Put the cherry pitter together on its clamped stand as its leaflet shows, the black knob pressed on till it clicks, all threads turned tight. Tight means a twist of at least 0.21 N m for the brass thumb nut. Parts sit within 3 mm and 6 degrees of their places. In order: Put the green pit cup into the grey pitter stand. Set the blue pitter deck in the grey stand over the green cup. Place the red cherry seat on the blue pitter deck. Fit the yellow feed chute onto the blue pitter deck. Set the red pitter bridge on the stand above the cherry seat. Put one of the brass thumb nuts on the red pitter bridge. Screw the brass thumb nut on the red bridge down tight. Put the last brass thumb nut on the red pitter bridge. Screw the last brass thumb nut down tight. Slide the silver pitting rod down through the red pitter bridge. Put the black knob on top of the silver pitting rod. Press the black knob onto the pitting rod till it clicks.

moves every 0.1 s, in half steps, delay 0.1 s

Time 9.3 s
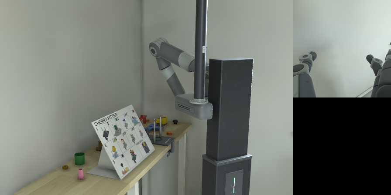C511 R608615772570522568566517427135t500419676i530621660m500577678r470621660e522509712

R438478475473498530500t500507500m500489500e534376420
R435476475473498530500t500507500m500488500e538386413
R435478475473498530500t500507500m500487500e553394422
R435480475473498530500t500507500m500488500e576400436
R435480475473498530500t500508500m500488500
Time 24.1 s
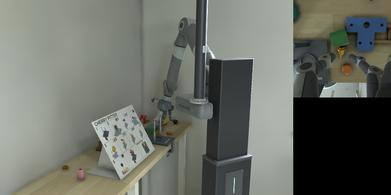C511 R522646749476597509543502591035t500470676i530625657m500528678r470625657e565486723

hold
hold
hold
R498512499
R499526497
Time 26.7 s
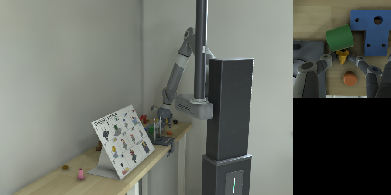C511 R521658749476597509543502590032t500471677i530625657m500526678r470625657e574500735

R501500503502500501500t500502500m500499500
hold
Rt500503500
Rt500507499m500497501
Rt500509498
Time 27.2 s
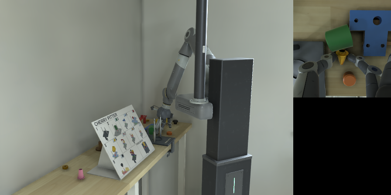C511 R521658749475596510543502590028t500474677i530625657m500525678r470625657e575500736

Rt500509498
Rt500504499m500497501
hold
Rt500500499
Rt500499500
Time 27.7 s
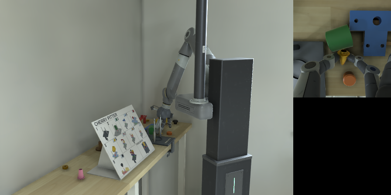C511 R521658749475596510543501590020t500480676i530625657m500524680r470625657e575500736

Rt500499500
hold
hold
R502488497498500499500
R505476496498500496500t500501500
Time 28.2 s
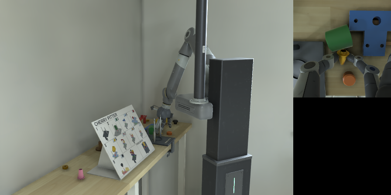C511 R521658749475596510543501590021t500478676i530625657m500523680r470625657e574499734

R504474498499500495500t500502500
R503478499499500495500t500503500
R502478504498500496500t500504500m500498500
R502480504497502493500e402472434
R503480502498504492500t500503499m500497500e394480428
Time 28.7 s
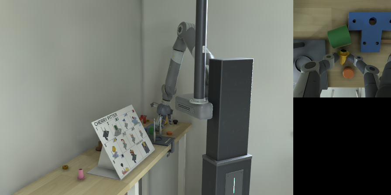C511 R523651749479597508543502590021t500480676i530625657m500524681r470625657e555489721

R501478503498502492500e413486434
R502478504498504492500e435490445
R507474509494510490500e439494443
R508466514492518486500e439496438
R510462518493528484500e448498446
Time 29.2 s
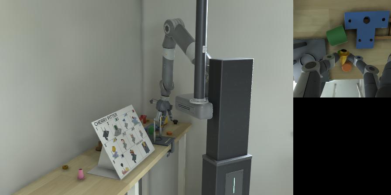C511 R524644751488599505550502587020t500481676i530625657m500524681r470625657e537486704

R517466522494544487500e459502459
R521474527494558490500e462510470
R519484523495562492500e464518478
R517490519496562495500e467522485
R515494518495560497500e468526490
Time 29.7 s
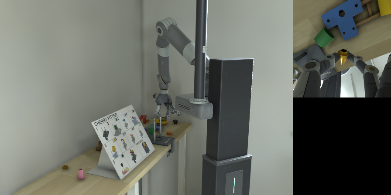C511 R529637757499600502585500553020t500481676i530625657m500524681r470625657e527488696

R517496515492560498500e470528499
R517498515490560497500e475530506
R515498514488558497500
R514500511487558499500
R516500512486556501500
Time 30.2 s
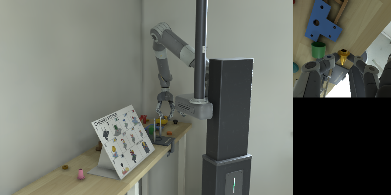C511 R533635761500600493600500497020t500481676i530625657m500524681r470625657e521496699

R516500512485556502500
R517502510485554505500
R518504509484552507500
R518504509483552509500
R518504509484550511500
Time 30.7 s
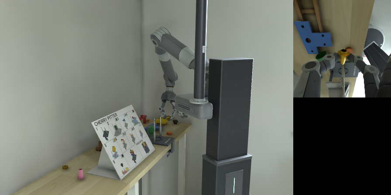C511 R537636763489597480584499446020t500481676i530625657m500524681r470625657e524502709

R518506509485548514500
R520508510484546516500
R521510508484542519500
R521512508485538521500
R524514507486536524500
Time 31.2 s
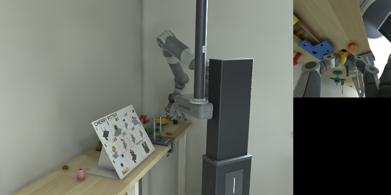C511 R542638765465590475552497415020t500481676i530625657m500524681r470625657e535506722

R524518507486532527500
R524524507487528530500
R521530508489524531500
R519536507490520532500
R517540503492514530500
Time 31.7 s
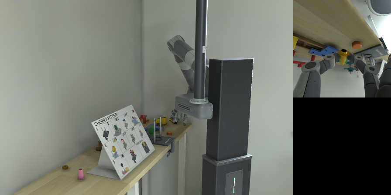C511 R547644768436574479528496404020t500481676i530625657m500524681r470625657e554517738

R512542503493508524500
R508540502496506519500
R503530499497502512500
R501514498
R500504500
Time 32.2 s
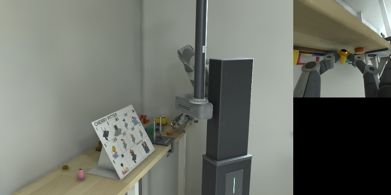C511 R549654768422560479523495403020t500481676i530625657m500524681r470625657e566529746

hold
hold
R500504500
R500510500
R500512500
